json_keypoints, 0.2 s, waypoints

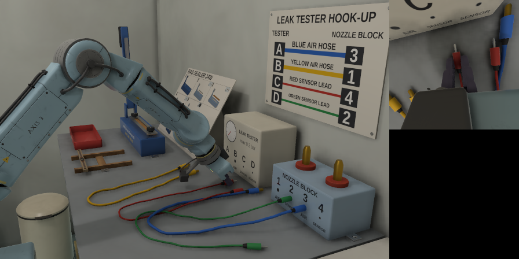R 702 118 15, 55 0 -83, 0 -100 0, 11. Base. Camera 251 -716 432, 38 89 -27, 92 -39 0
{"arm": {"points": [635.1, 117.8, 114.9, 701.7, 133.4, 15.0, 701.6, 101.9, 15.0]}, "base": [0.0, 0.0, 0.000]}

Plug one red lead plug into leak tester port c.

{"arm": {"points": [635.0, 120.1, 124.9, 701.5, 129.9, 25.0, 701.5, 109.9, 25.0]}}
